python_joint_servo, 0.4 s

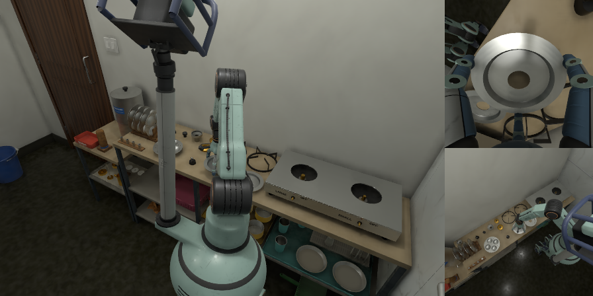R joints -35 35 107 -9 32 28, 374 282 60, 0 0 -100, 97 24 0, 142, tips 0 -82 145, 72 40 146, -72 40 145. Torso joints 266. Base. Camera -537 -257 917, 71 40 -58, 50 -87 1
arm.servo_j([-0.612, 0.604, 1.862, -0.156, 0.563, 0.495])
arm.gripper.move(0.142)
arm.move_thumb(0.000, -0.082, 0.145)
arm.move_index(0.072, 0.040, 0.146)
arm.move_middle(-0.072, 0.040, 0.145)
torso.move(0.266)
base.move(0.000, 0.000, 0.000)

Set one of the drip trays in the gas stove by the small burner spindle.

arm.servo_j([-0.464, 0.458, 1.962, -0.128, 0.595, 0.501])
arm.gripper.move(0.134)
arm.move_thumb(0.000, -0.062, 0.150)
arm.move_index(0.042, 0.025, 0.152)
arm.move_middle(-0.042, 0.024, 0.152)
